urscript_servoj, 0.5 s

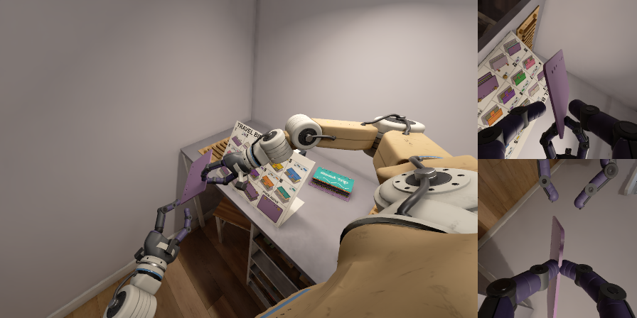R joints 52 72 -58 125 -37 -11 76, 439 -235 273, 58 57 -58, 31 50 81, 0, tips 0 -5 145, 0 8 146. L joints 59 3 -124 85 54 -30 -89, 429 -133 229, 66 -75 -3, 42 34 84, 24, tips 0 20 146, 0 -20 146. Torso joints 701. Base. Head -40 39. Camera 81 -58 671, 59 -50 -63, -65 -76 0
servoj([0.9041, 1.2606, -1.0057, 2.1864, -0.6427, -0.1920, 1.3178]) # right
rq_move(255) # right
set_thumb([0.000, -0.005, 0.145]) # right
set_index([0.000, 0.008, 0.146]) # right
servoj([1.0285, 0.0530, -2.1600, 1.4883, 0.9357, -0.5179, -1.5585]) # left
rq_move(207) # left
set_thumb([0.000, 0.020, 0.146]) # left
set_index([0.000, -0.020, 0.146]) # left
set_torso([0.701])
set_base([0.000, 0.000, 0.0000])
set_head([-0.7013, 0.6811])

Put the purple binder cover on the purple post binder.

servoj([1.1658, 1.5232, -0.8380, 2.2643, -1.0540, 0.0045, 1.0874]) # right
rq_move(254) # right
set_thumb([0.000, 0.024, 0.124]) # right
set_index([0.000, -0.035, 0.113]) # right
servoj([1.0198, 0.0765, -2.1724, 1.5291, 0.9701, -0.5160, -1.5972]) # left
set_base([0.000, 0.000, 0.0001])
set_head([-0.6991, 0.6810])
